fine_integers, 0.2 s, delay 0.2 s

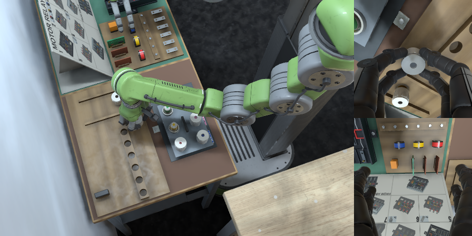R 415 -331 208, 0 0 -100, 0 100 0, 126, tips 18 -74 147, 18 74 147, -18 74 147, -18 -74 147. L 470 -6 56, 0 0 -100, 82 57 0, 16, tips 19 16 146, 18 -16 145, -18 -16 146, -18 17 145. Base. Camera 513 488 1261, -13 -35 -93, -94 33 1
41521,-33074,20806,1,31386,-47,12610,1842,-7385,14667,1842,7366,14673,-1842,7366,14673,-1842,-7366,14673,47041,-645,5595,-14568,-27811,-15,1621,1917,1642,14598,1842,-1579,14547,-1842,-1609,14579,-1842,1725,14534,0,0,0

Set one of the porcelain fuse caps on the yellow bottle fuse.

41489,-33067,20822,2,31385,-58,12610,1842,-7381,14669,1842,7362,14675,-1842,7362,14674,-1842,-7362,14674,46112,-59,11715,-9992,-29780,-46,93,1816,487,14144,1842,-178,13997,-1842,-6,13928,-1842,321,13984,1,-4,-1
